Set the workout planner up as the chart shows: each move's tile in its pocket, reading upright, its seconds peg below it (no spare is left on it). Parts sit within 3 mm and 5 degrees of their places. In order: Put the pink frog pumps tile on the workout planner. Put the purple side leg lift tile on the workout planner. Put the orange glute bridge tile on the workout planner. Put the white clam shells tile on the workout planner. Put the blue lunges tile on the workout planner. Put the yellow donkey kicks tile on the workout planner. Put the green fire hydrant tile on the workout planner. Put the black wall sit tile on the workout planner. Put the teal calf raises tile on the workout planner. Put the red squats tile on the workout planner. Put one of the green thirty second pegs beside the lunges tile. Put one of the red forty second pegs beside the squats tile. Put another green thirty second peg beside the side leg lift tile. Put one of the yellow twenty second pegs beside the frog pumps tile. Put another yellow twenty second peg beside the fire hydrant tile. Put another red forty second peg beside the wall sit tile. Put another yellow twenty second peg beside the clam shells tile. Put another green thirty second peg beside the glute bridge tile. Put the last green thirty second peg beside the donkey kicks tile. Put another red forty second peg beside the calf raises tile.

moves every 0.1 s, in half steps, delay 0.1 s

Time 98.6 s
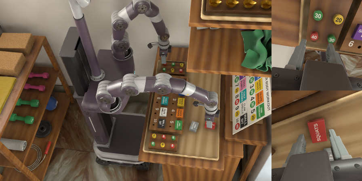C554 R568903473508600497468500405054e502815482 L509895591500600500482500402047e481774588

hold
hold
R499506498
R497512497
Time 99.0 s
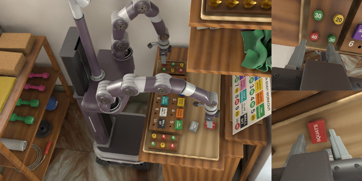C554 R568904473508600497467500405054e502815482 L509895591500600500482500402047e481774588

R496522498
R497528500
R497526500
R499518498
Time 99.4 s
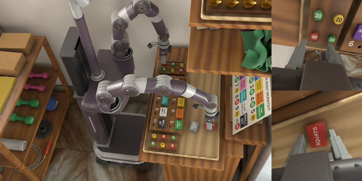C554 R568909473508600497467500405054e503819482 L509895591500600500482500402047e481774588

R499508498
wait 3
R497498500500500500460
R497498500500500500460
R498498501500500500460
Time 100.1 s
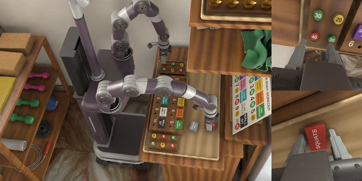C554 R568910472508600497467500405054e503820482 L509895591500600500482500402047e481774588

hold
R497498500500500500460
R497498500500500500490
R497492500500500500490
R499482498500500500490
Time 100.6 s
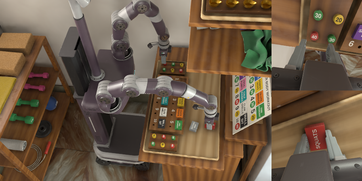C554 R568910472508600497467500405039e503819482 L509895591500600500482500402047e481774588

R498466501
R495450507500502500500
R489450523500512500500
R480466550500526500500
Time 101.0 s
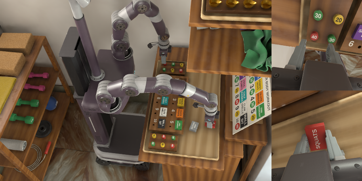C554 R568903473508600497466500406039e501813483 L509895591500600500482500402047e481774588

R469488574500538500500
R462496594500546500500
R459498602500552500500
R457498606500554500500
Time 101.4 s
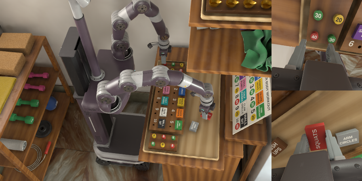C554 R561900490507600495441500419039e498805494 L509895591500600500482500402047e481774588

R456498605501554502500
R456498605501554502500
R456498605500556500500
R457498606500556500500
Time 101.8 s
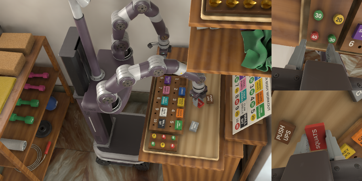C554 R553900512505600492415500448039e494802507 L509895591500600500482500402047e481774588

R459498605500554500500
R457498606501554502500
R458498603502554499500
R458500603502554499500
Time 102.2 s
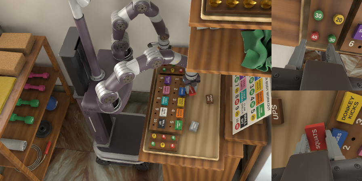C554 R544900534501600491401500485039e490803519 L509895591500600500482500402047e481774588

R464506590500548500500
R471514570501536502500
R482516543503522500500
R490514519502512499500
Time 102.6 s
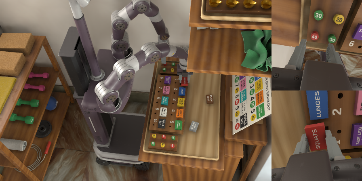C554 R537902551498600491401500515039e488807528 L509895591500600500482500402047e481774588

R497508505
hold
hold
hold
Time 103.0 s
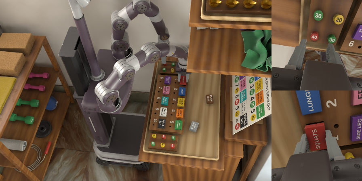C554 R537904553499600491402500518039e488808528 L509895591500600500482500402047e481774588

R497498497
hold
R497500497
R497504497
R497508497
R497508500
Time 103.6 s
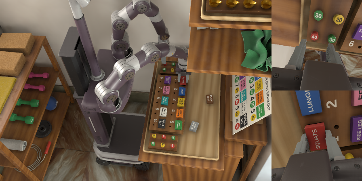C554 R537905552499600491402500518039e489808528 L509895591500600500482500402047e481774588

R497510500
R497508500
R499504498
R499500498
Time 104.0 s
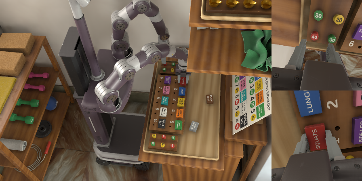C554 R537907552499600491402500518039e489809529 L509895591500600500482500402047e481774588

hold
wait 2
R499500498500500500510 L499498498500500500489
R499500498500500500508
R499496498
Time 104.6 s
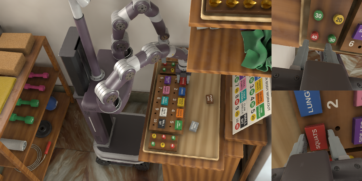C554 R537907552499600491402500518047e489810529 L509895591500600500482500402036e481774588

R497488497 L503498497
R497474497 L511498498
R494452490500496500500 L530500495
R487436476500488500500 L549502492
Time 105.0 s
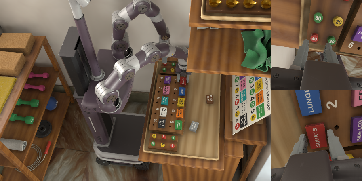C554 R536902552499600491401500517047e488806528 L512895591500600500482500402036e483774587

R477442449503476500500 L559514491
R467462423503466500500 L556526491
R460482405501458502500 L539526493
R456492398501452502500 L521518497
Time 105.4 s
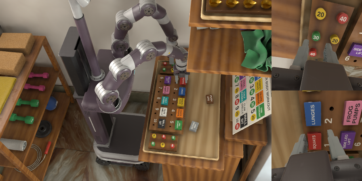C554 R531894538501600493400501495047e482792519 L524899589499600500482500402036e491780587

R455498396503452503500 L507508499
R453498395503452503500e483458444 Le501504502
R453500395501452502500
R455498396501452502500
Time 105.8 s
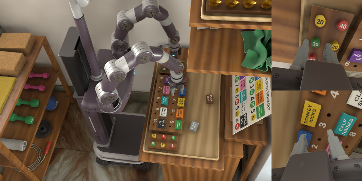C554 R522894517502600495408500461047e478783507 L525901589500600499482499402036e492781587

R453500398501452502500
R453498395501452502500
R453500395501452502500
R453500395501452504500
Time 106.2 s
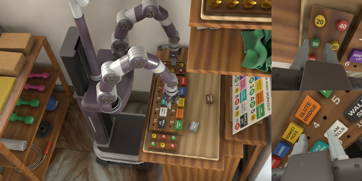C554 R513894496503600498426501433047e473778494 L525901589500600499482500402036e492782587

R453500398501450504500
R453498398500452503500
R455498396500452503500
R456500398500452503500
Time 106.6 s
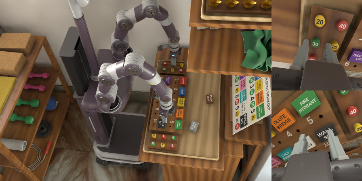C554 R504894474502600500454501411047e469776482 L525901589500600500482500402036e492781587

R457500405500456503500
R462500417498462501500
R473498441498472501500
R484498466498484501500
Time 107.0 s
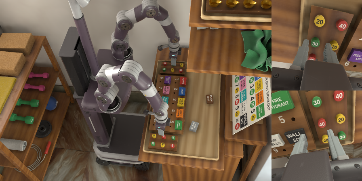C554 R497894457501600501479501402047e466776472 L525901589500600500482500402036e492782587

R492498485
hold
hold
L494506502
